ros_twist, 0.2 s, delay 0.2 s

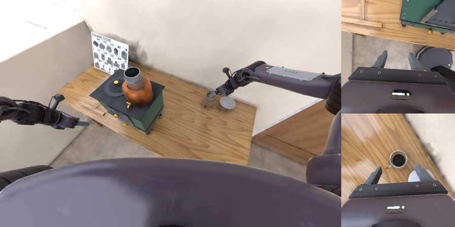R 641 -285 171, 33 23 -91, 57 -82 0, 94. L 364 485 221, 32 -12 -94, -35 -94 0, 60. Base. Camera 121 4 763, 50 2 -86, 4 -100 0

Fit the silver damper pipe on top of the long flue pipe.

right_twist: {linear: {x: 0.032, y: 0.025, z: -0.087}, angular: {x: 0.00, y: -0.01, z: -0.02}}
right_gripper: {position: 0.094}
left_twist: {linear: {x: 0.000, y: 0.000, z: 0.000}, angular: {x: 0.00, y: 0.00, z: 0.00}}
left_gripper: {position: 0.060}
cmd_vel: {linear: {x: 0.000, y: 0.000}, angular: {z: 0.00}}
